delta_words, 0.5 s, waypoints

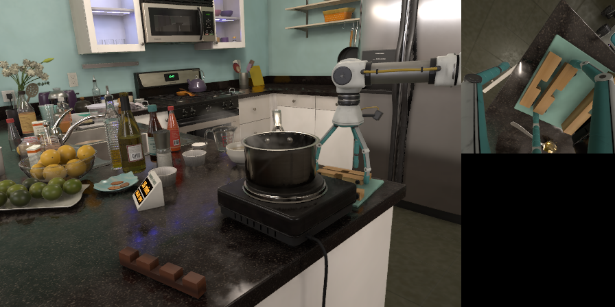R 329 350 946, 1 100 0, -66 0 -75, 151, tips 0 -77 201, 74 40 199, -76 37 199. Base. Camera 371, -2 28 96, 100 5 0

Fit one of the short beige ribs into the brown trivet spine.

R right 1 up 42 away 2 tipaway 0 close 8t500496499i492504500m511508500 B500500500
